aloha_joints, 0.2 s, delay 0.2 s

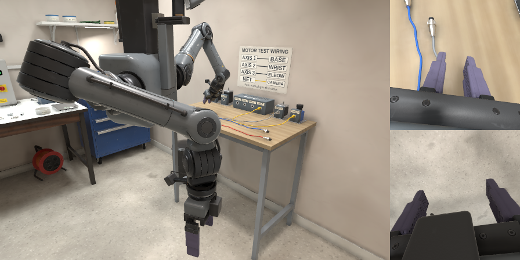R joints -39 117 24 116 -64 11 133, 402 -418 41, 0 0 -100, 0 -100 0, 94. L joints -2 130 -65 114 -54 -9 53, 19 750 71, -50 50 -71, 71 71 0, 30. Torso joints 386. Base. Camera 560 -856 497, -34 87 -36, 93 37 0
[-0.028, 2.273, -1.142, 1.984, -0.945, -0.163, 0.922, 0.32, -0.685, 2.050, 0.416, 2.018, -1.121, 0.193, 2.319, 1.00, 0.386, 0.000, 0.000, 0.000]

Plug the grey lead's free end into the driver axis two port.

[-0.012, 2.201, -1.249, 1.882, -0.955, -0.059, 1.029, 0.32, -0.685, 2.051, 0.416, 2.018, -1.122, 0.193, 2.319, 1.00, 0.386, 0.000, 0.000, 0.000]
